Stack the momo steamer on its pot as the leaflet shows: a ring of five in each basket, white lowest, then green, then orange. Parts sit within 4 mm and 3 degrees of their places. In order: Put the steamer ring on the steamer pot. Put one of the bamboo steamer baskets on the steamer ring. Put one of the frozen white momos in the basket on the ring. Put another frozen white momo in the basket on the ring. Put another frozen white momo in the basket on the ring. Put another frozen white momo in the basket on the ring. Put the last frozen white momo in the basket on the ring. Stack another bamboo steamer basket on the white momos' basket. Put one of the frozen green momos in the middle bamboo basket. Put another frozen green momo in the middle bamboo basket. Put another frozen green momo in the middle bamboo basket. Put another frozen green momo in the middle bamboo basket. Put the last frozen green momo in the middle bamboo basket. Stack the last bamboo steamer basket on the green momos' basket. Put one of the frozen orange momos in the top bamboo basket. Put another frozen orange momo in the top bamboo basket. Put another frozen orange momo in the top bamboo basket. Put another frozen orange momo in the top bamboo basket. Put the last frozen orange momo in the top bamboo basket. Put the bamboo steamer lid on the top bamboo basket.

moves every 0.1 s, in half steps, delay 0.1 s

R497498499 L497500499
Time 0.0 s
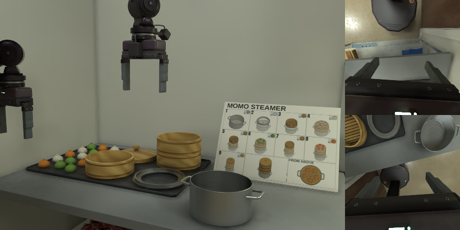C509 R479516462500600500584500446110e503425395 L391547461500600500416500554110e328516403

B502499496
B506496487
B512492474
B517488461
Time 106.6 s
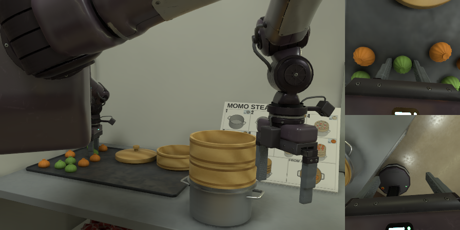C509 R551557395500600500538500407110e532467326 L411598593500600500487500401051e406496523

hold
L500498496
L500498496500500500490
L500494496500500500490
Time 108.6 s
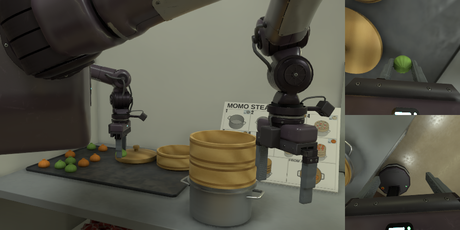C509 R551557395500600500538500407110e532467327 L453585542500600500485500401040e388491518

L565498417
L565496417499502498500
L565490417
L566482419500502500500
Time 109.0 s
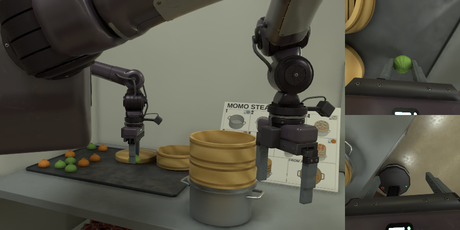C509 R551557395500600500538500407110e532467327 L470584521500600500484500401040e399490522

Re502502504 L563470421e574484516
L560458424e572478513
L556444430e567476508
L552436435500502500500e565472505
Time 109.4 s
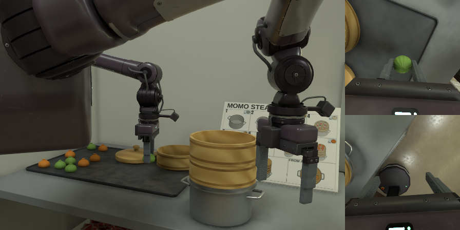C509 R551558395500600500538500407110e532467326 L482576507500600500483500401040e414486525

L549428439e565458500
L547422442e564442494
L546422445500502500500e564428485
L545422443e562422477
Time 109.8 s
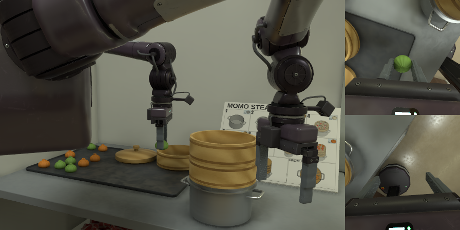C509 R551558395500600500538500407110e532467326 L493559494500600500482500402040e427474523

L545422443e560414467
L546426440498502501500e559414458
L550434436e560430455
L555444431e565436446
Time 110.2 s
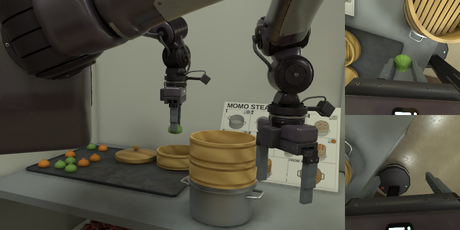C509 R551558395500600500538500407110e532467326 L505542479500600500481500402040e440457514

L558458425e571450441
L561474421e575472445
L554496425499502498500e575494453
L545518439e565504460
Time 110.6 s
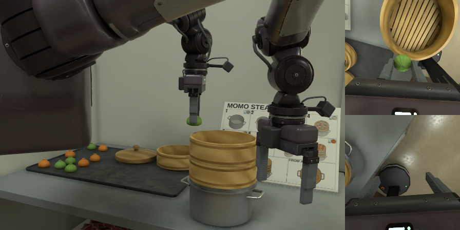C509 R551558395500600500538500407110e532467326 L517538465499600500480500402040e455449503

L525544465
L507562487
L499562498e526540507
L496548502e521534505
